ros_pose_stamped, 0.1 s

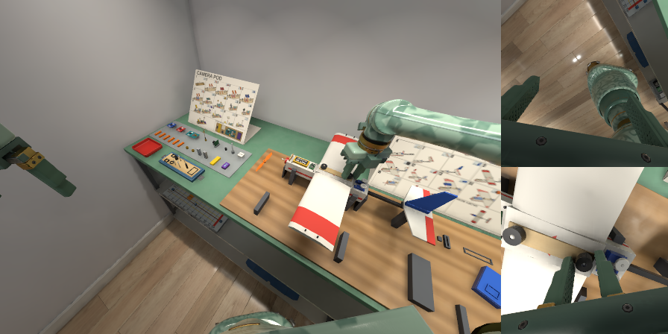R 464 -388 149, 0 0 -100, -9 -100 -1, 27. L 365 341 330, 0 0 -100, 0 -100 0, 110. Base. Head -8 46. Camera 150 -11 564, 69 -10 -72, -14 -99 0
right_pose: {position: {x: 0.4636, y: -0.3876, z: 0.1489}, orientation: {x: -0.999, y: 0.043, z: -0.002, w: 0.002}}
right_gripper: {position: 0.0270}
left_pose: {position: {x: 0.3651, y: 0.3415, z: 0.3298}, orientation: {x: 1.000, y: 0.002, z: 0.000, w: 0.002}}
left_gripper: {position: 0.1100}
base: {forward: 0.0000, left: 0.0000, turn_left: 0.000}
head: {pan: -0.138, tilt: 0.805}

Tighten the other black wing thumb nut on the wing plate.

right_pose: {position: {x: 0.4629, y: -0.3875, z: 0.1495}, orientation: {x: -0.980, y: -0.200, z: -0.006, w: 0.003}}
left_pose: {position: {x: 0.3651, y: 0.3416, z: 0.3297}, orientation: {x: 1.000, y: 0.002, z: 0.000, w: 0.002}}
